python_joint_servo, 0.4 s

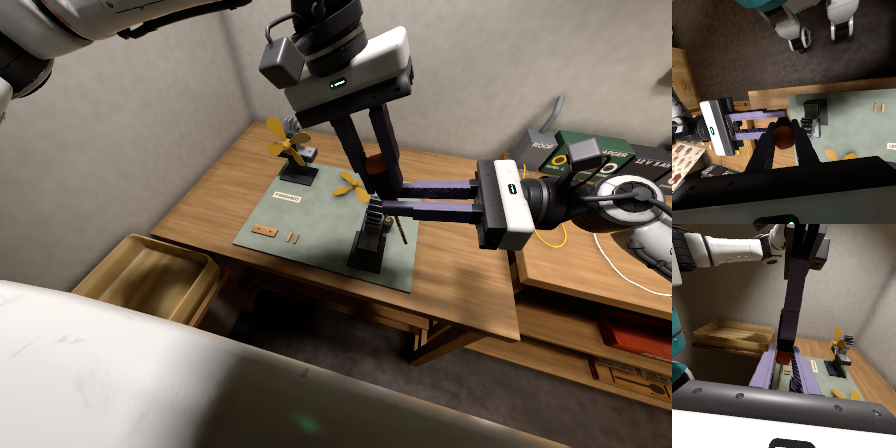R joints 52 53 -59 113 -50 43 -62, 410 0 282, -1 97 -23, 100 1 0, 27. L joints 105 35 -84 106 -67 77 -107, 410 19 314, 0 -42 -91, 0 91 -42, 28. Torso joints 395. Base. Head 15 53. Camera 142 19 556, 58 16 -80, 26 -97 0
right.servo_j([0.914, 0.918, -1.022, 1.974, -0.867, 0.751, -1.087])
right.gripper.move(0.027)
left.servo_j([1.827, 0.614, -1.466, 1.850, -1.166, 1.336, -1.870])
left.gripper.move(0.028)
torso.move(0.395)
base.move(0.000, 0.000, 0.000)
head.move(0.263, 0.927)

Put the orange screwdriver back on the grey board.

right.gripper.move(0.000)
left.gripper.move(0.052)
